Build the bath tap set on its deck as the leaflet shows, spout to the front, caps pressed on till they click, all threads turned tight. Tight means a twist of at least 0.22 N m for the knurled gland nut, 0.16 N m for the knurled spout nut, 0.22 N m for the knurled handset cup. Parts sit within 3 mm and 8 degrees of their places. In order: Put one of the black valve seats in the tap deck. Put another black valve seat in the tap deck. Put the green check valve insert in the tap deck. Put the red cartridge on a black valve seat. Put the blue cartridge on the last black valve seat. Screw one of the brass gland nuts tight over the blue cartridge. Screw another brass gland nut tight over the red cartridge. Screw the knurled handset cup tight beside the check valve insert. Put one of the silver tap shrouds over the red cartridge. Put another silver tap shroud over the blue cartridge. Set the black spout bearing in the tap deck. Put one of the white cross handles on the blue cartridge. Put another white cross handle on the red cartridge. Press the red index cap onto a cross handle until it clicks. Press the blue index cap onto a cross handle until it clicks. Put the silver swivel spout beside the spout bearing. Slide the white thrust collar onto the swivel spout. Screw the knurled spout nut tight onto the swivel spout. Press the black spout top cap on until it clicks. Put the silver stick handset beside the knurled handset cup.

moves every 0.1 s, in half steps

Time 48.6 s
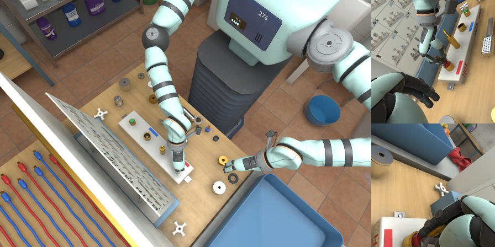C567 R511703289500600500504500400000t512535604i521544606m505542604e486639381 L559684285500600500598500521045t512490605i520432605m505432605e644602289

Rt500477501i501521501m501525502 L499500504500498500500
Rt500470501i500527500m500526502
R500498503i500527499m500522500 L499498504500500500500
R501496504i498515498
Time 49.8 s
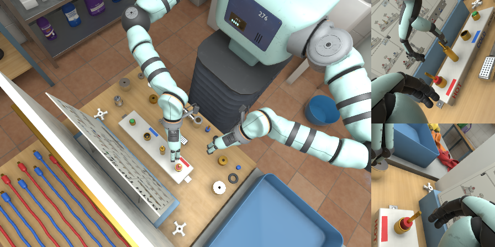C567 R505687304500600499501499400057t512504604i520574605m506574605e468631393 L544687306501600500589499545045t513490605i520432605m505432605e626621282

R461510608501506499500 L474530589499464501500
R462518606501508499500 L486536593500464500500
R461522605501508499500 L498536588500468500500e435600534
R461526605503508500500 L510538575497476500500e461586540
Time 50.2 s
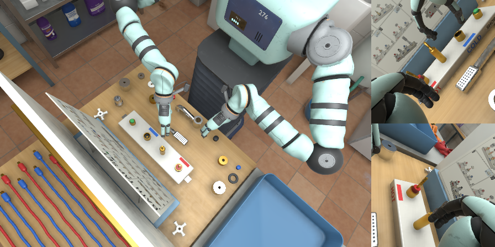C567 R496690327500600499495499400057t512504604i520574605m505574605e457633414 L540694325501600501575499566045t513490605i520432605m505432605e608644287

R462530603503510500500 L516536555497484500500e487566535
R464532602500510500500 L513530532499490501500e504536524
R465536601500508500500 L509520514
R464542599503506500500 L503508506
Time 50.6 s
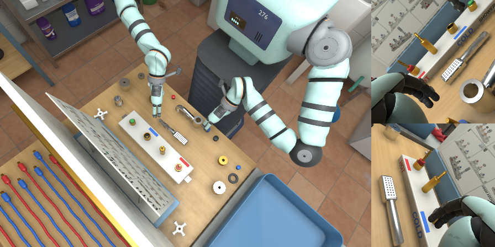C567 R488697349500600499489499401057t512504604i520574605m505574605e453635436 L543701333500600500569500572045t513490605i520432605m505432605e606654293

R466548591503506500500
R471550578500506500500
R478546559500504500500
R487538535e506508517
